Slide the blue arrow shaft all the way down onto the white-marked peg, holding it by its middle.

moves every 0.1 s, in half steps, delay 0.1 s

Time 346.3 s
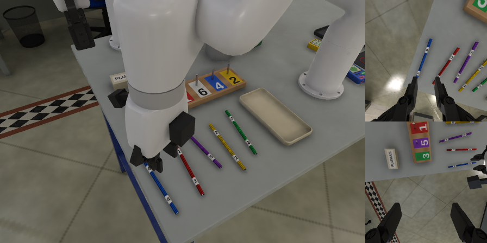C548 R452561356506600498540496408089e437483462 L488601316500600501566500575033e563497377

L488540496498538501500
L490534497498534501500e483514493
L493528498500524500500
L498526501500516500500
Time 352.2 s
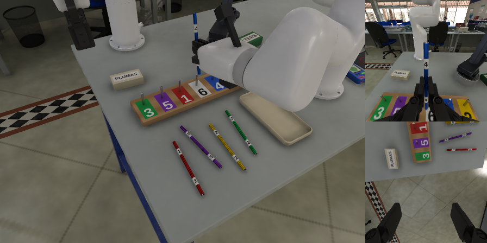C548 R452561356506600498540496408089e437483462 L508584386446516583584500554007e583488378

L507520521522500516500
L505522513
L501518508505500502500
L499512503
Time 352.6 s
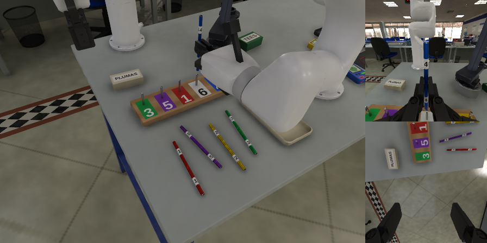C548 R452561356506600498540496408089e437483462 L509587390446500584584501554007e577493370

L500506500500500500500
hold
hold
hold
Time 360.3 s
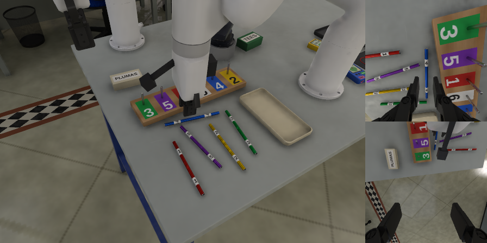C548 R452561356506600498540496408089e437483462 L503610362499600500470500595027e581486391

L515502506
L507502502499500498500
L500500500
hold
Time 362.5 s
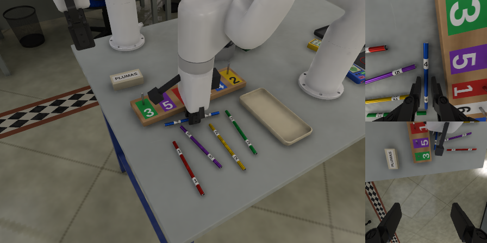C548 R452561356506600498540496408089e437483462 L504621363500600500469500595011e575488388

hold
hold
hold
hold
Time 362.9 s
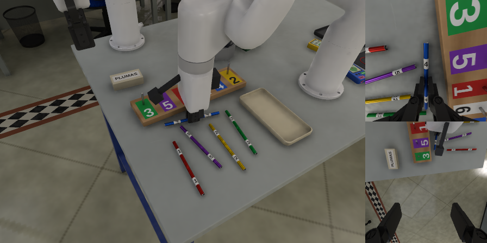C548 R452561356506600498540496408089e437483462 L504621363500600500470500595007e575488388

hold
L500480500
L501460502500502500500
L498436507500512500500
L503432514500526500500
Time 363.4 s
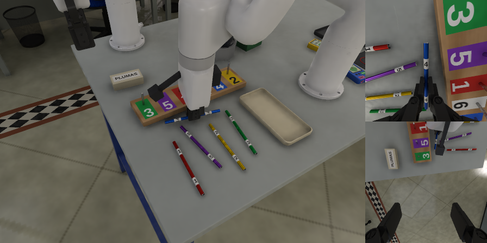C548 R452561356506600498540496408089e437483462 L504615363500600500471500596007e580486390

L501436515500536500500
L503450514500540500500
L503460514501540504500
L501462515501540508500
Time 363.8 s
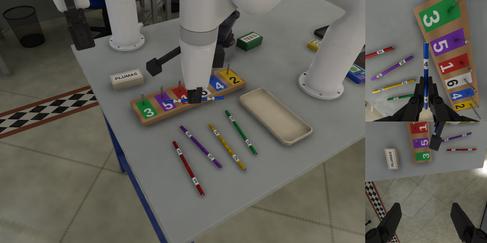C548 R452561356506600498540496408089e437483462 L505604366499600500494500600007e589484395

L503468516502540512500
L503470516501538515500
L503472516502536518500
L503474514505536521500
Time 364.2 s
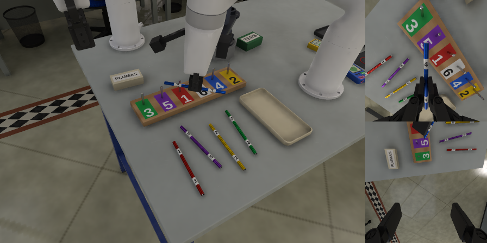C548 R452561356506600498540496408089e437483462 L506597369491600502521500598007e597483399

L503478514508534523500
L505478513510532522500
L503478516512532521500
L503480516512532521500
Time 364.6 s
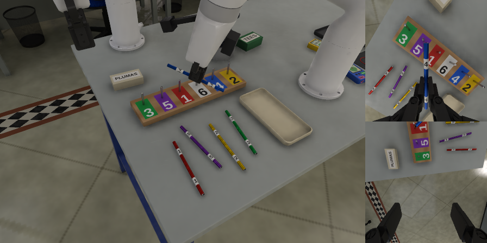C548 R452561356506600498540496408089e437483462 L506593372477597511543500590007e605483401

L503484516514534523500
L503482514514534523500e522502484
L502484512515534520500
L501486515517532519500
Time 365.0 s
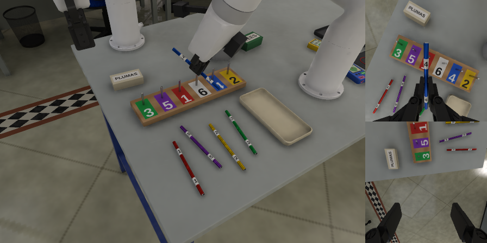C548 R452561356506600498540496408089e437483462 L507589375467591526563500578007e609483399

L501486515519532519500
L503488514520534516500
L502486512520532516500
L503488514522532516500
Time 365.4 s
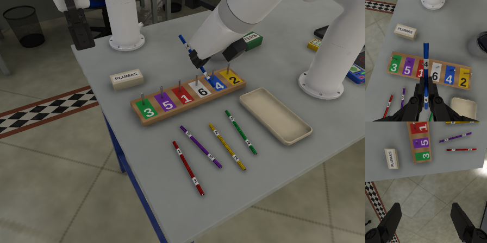C548 R452561356506600498540496408089e437483462 L507587377465582544578500562007e607483396

L501488516527528518500
L502490518529524517500
L503492520534514518500
L503492520536508519500
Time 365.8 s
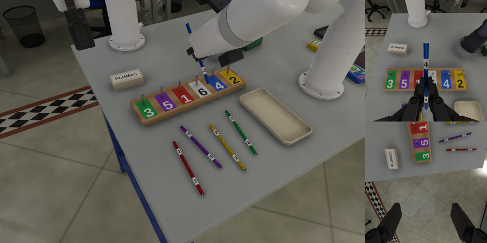C548 R452561356506600498540496408089e437483462 L508584381466569564588500547007e599483393

L504496518538502519500
L504498518538500519500
L504500518539500520500
L501500516539500520500
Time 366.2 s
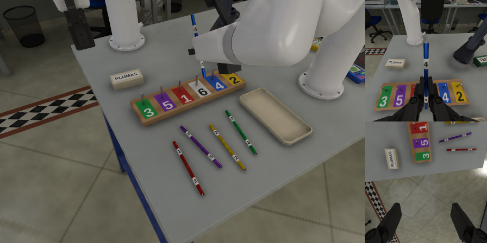C548 R452561356506600498540496408089e437483462 L508583385460546579589500545007e589484389

L502502512539500520500
L502506512538500519500
L502510512538500519500
L503512514538500519500
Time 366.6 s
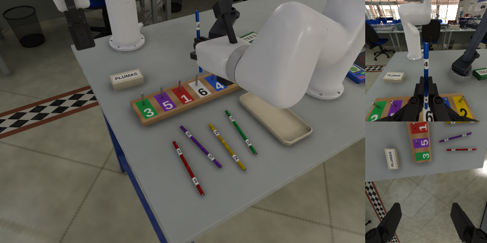C548 R452561356506600498540496408089e437483462 L508584387455519588589501545007e574489383

L504518511528500514500
L503524509517500507500
L500520506
L501514502503500501500
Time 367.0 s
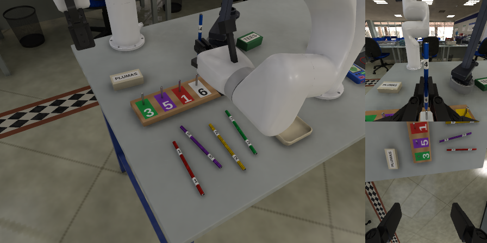C548 R452561356506600498540496408089e437483462 L509587389455501589589500545007e564496377

hold
hold
hold
L499506503501500497500
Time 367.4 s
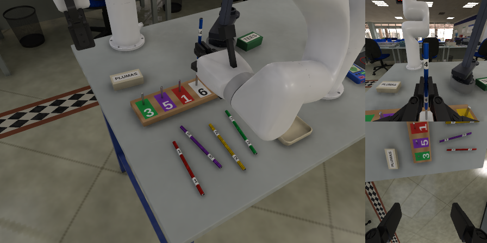C548 R452561356506600498540496408089e437483462 L509588389455500589589501545007e564496377

L499512503
L499512503
L500506500
L499504498
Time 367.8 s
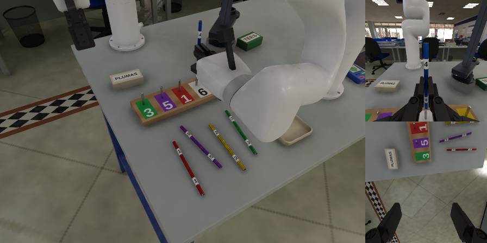C548 R452561356506600498540496408089e437483462 L509590390455500589589499545007e562497376

L500506500
L500506500
L500506500
hold
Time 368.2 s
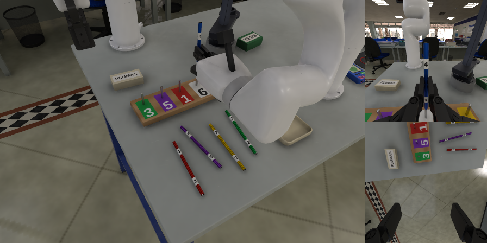C548 R452561356506600498540496408089e437483462 L509591390455500589589499545007e561498376

hold
hold
L500504500
L501508502498500501500
L501516502
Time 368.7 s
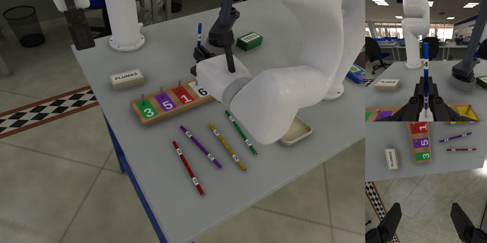C548 R452561356506600498540496408089e437483462 L509592390455500589589500545007e561499376

L500522500
L500526500
L500528500
L500526500e478518497
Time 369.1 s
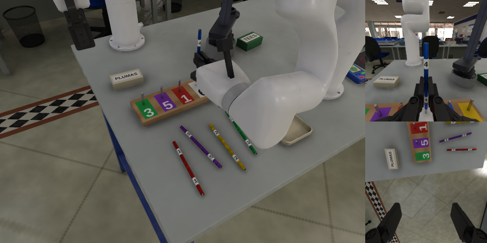C548 R452561356506600498540496408089e437483462 L509597390455500589589500545007e558502374

L500524500
L498516501
L498512501
L500506500
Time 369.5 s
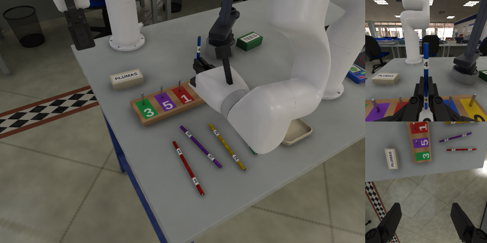C548 R452561356506600498540496408089e437483462 L509601390455500589589500545007e555504373

hold
hold
L500504500499500498517
hold
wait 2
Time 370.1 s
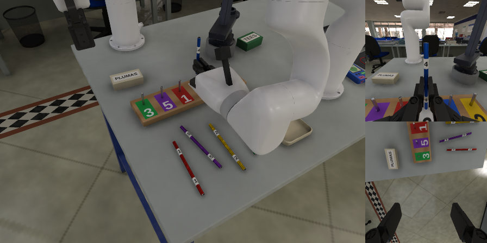C548 R452561356506600498540496408089e437483462 L509601390455501589589499545012e554505373

hold
hold
L503498497500500500508
L507498489
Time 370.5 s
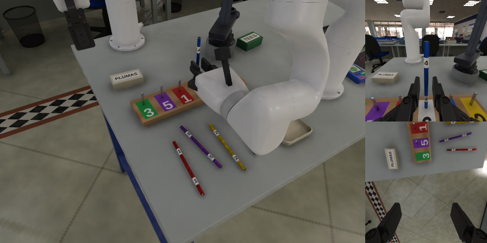C548 R452561356506600498540496408089e437483462 L509601390455501589589499545025e555505373

L514494474500500500511
L521486457
L528474446500500500510
L528460441
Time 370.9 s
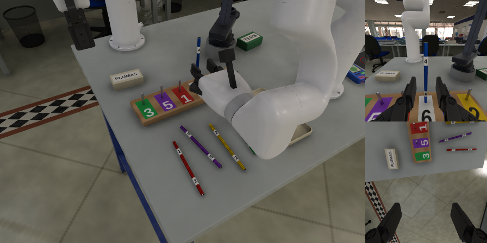C548 R452561356506600498540496408089e437483462 L512599384455501589589499545039e557504371

L526452447500500500511
L523446456
L519452468500500500511
L512464479
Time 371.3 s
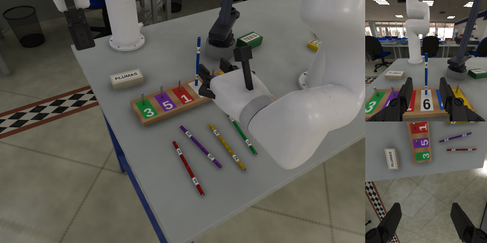C548 R452561356506600498540496408089e437483462 L517590374454501589589499546054e563500370

L504480488
L501492497501502502500
hold
hold
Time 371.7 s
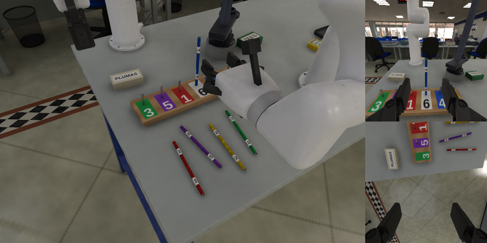C548 R452561356506600498540496408089e437483462 L518586372454501589589500546060e565499370

L500500500
hold
hold
hold
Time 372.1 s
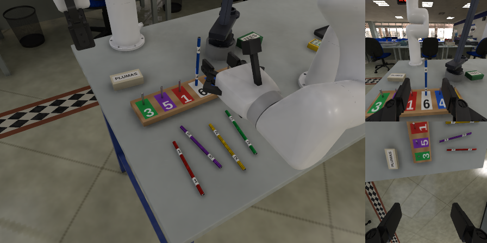C548 R452561356506600498540496408089e437483462 L518586372455501589589500545060e565499370

hold
hold
hold
hold
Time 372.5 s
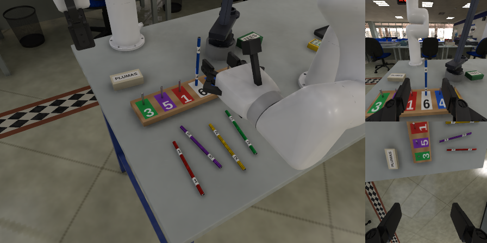C548 R452561356506600498540496408089e437483462 L518586372455500589589500545060e565499370

done
